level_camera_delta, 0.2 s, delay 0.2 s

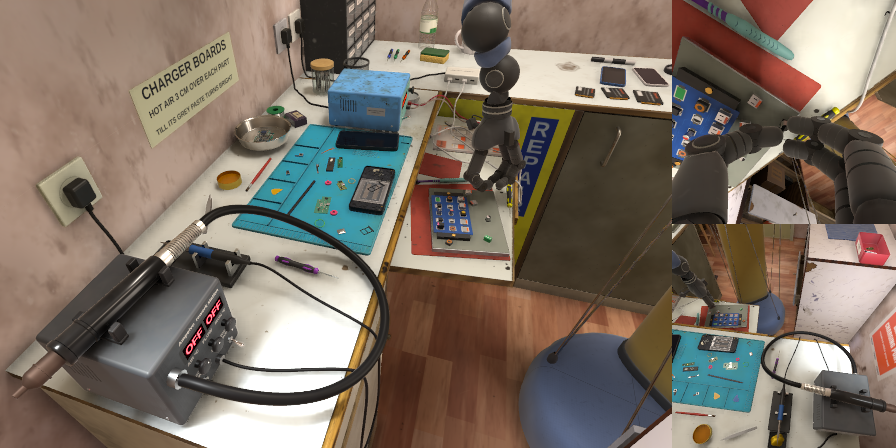R 355 580 774, 12 98 -15, 91 -5 41, 1, tips 0 -13 158, 15 13 160, -15 10 159. Base. Camera 1382, -2 66 75, 100 4 0

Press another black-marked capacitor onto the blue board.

R469487486500452500499t500501499i500499499m500500500 B500500500
